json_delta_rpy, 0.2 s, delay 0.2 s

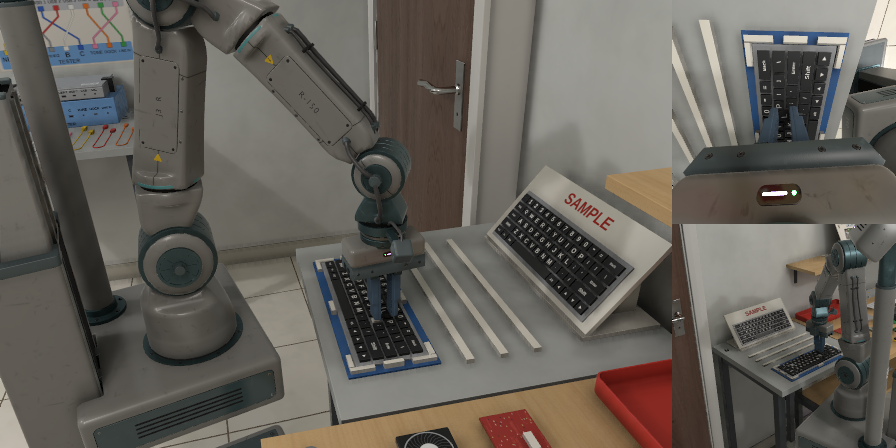R 318 -195 36, 1 0 -100, -99 15 0, 16. Base. Camera -25 -799 518, 37 82 -44, 90 -43 -5

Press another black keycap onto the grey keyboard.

{"arm": {"position": {"x": -0.4, "y": 0.1, "z": -0.3}, "rotation": {"roll": -0.1, "pitch": -0.2, "yaw": -0.3}, "grip": 0.11}}
